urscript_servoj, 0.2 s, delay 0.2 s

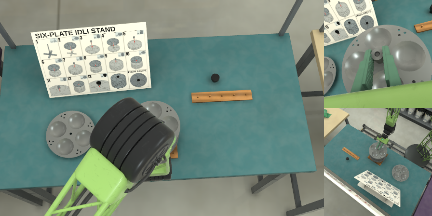R joints 3 53 125 134 53 2, 846 103 183, 60 54 -58, 67 -74 0, 18. Torso joints 874. Base. Camera 505 -193 1497, 28 21 -93, 62 -78 1
servoj([0.0438, 0.9266, 2.1789, 2.3469, 0.9203, 0.0325])
rq_move(210)
set_torso([0.874])
set_base([0.000, 0.000, 0.0000])

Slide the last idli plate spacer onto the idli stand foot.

servoj([0.0423, 0.9498, 2.1733, 2.3588, 0.9270, 0.0148])
rq_move(230)
set_base([0.000, 0.000, -0.0001])
